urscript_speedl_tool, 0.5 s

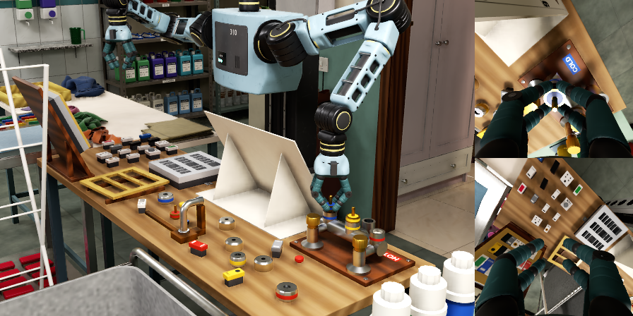R -400 329 2070, 0 100 0, 97 0 -26, 27, tips 19 -22 131, 19 22 131, -19 22 131, -19 -22 131. L 225 574 1404, 0 100 0, 100 0 -2, 3, tips 19 11 129, 19 -9 129, -19 -10 129, -19 11 129. Base. Camera 684, 0 31 95, 100 1 0

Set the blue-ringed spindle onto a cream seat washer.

speedl(in_tool([0.001, 0.000, 0.000, 0.00, 0.00, 0.00]), a=5) # right
rq_move(193) # right
set_thumb([0.000, 0.000, 0.000]) # right
set_index([0.000, 0.000, 0.000]) # right
set_middle([0.000, 0.000, 0.000]) # right
set_ring([0.000, 0.000, 0.000]) # right
speedl(in_tool([0.000, 0.000, 0.000, 0.00, 0.00, 2.10]), a=5) # left
rq_move(255) # left
set_thumb([0.000, 0.004, 0.002]) # left
set_index([0.000, -0.002, 0.002]) # left
set_middle([0.000, -0.004, 0.002]) # left
set_ring([0.000, 0.004, 0.002]) # left
set_base([0.000, 0.000, 0.000])
